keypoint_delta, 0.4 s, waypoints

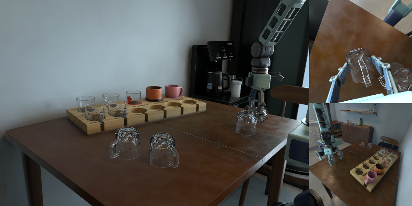R 452 335 1099, 2 100 0, 1 0 -100, 81. Camera 373, 1 26 97, 100 -2 0

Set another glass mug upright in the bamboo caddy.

R428514501615468501615468501
